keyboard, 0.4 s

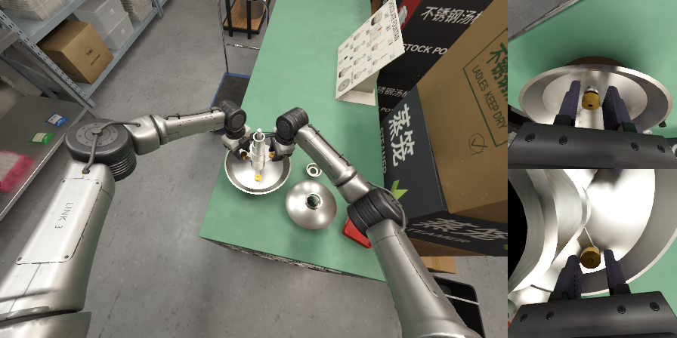R 82 626 363, -18 98 -4, -24 0 97, 33. L -47 625 372, 13 98 -14, 72 0 70, 34. Base. Camera 715, 0 90 43, 100 0 0

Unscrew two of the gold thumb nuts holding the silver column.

R> a1 s9 e41 L> d9 w3 e41
